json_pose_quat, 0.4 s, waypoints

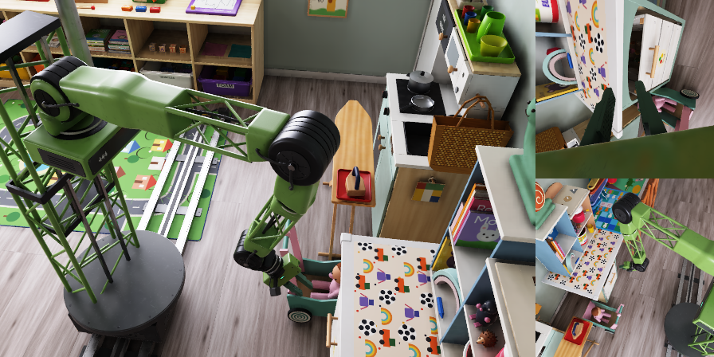R 777 7 645, 69 15 -70, -58 -45 -67, 32. Base. Camera 963 -737 1891, -28 65 -71, 92 40 0
{"arm": {"position": [0.777, 0.007, 0.645], "rotation": [0.256, -0.803, 0.456, -0.286], "gripper": 0.032}, "base": [0.000, 0.000, 0.000]}

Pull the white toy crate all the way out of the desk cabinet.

{"arm": {"position": [0.810, 0.019, 0.501], "rotation": [0.299, -0.755, 0.524, -0.257]}}
